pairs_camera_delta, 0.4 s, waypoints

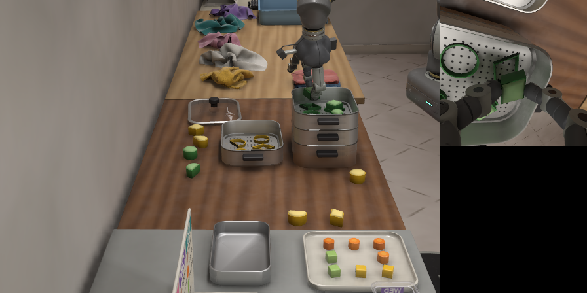R 261 -167 1974, 7 75 65, -21 -63 75, 25, tips 0 -26 176, 30 110 169, 0 22 178, -30 109 169. Base. Camera 788, -2 -92 -39

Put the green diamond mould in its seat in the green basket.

position x=-2 y=+8 z=+1 rotation rx=-0.3 ry=-1.4 rz=+0.2 grip=-15 thumb thumb_x=+0 thumb_y=+3 thumb_z=-2 index index_x=+0 index_y=+4 index_z=-3 middle middle_x=+0 middle_y=-7 middle_z=-2 ring ring_x=+0 ring_y=+5 ring_z=-4 | base forward=+0 left=+0 turn_left=+0.0
